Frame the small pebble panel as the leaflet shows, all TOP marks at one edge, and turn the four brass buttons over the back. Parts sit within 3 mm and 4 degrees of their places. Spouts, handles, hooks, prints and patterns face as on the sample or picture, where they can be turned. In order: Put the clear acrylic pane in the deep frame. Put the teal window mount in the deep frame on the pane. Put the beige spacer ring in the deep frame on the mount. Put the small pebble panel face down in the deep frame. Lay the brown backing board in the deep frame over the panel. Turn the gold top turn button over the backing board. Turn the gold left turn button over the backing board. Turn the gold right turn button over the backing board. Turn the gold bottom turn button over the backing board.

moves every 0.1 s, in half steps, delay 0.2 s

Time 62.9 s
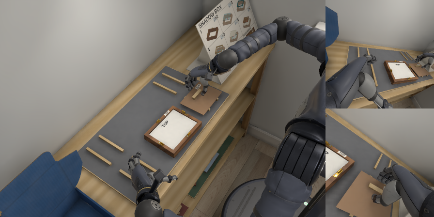C550 R526732471495600493419500559046t515516624i521577625m504577625r488578622l472580609e614686509 L485717373548557566581500441096t515526615i521380616m504380617r488380613l472383593e547730304

R500522500t500504500i500495500m500495500r500495500l500496500e498504498
R500514500t500504500i500495500m500495500r500495500l500495500
Rt500504500i500495500m500495500r500495500
Rt500504500i500495500m500495500r500495500l500495500
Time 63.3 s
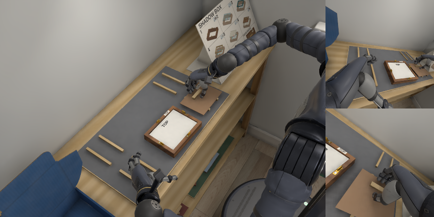C550 R526737471495600493419501559034t515522624i521571625m504570625r488572622l472574609e614688509 L485717374548557566581500441096t515526615i521380616m504380617r488380613l472383593e547730304

Rt500504500i500495500m500495500r500495500l500495500
Rt500505500i500495500m500495500r500495500l500495500
Rt500505500i500495500m500495500r500495500l500494500 Lt507496502i500498499
Rt500505500i500495500m500495500r500495500l500494500 Lt537474506i501492495m500493500r500498499
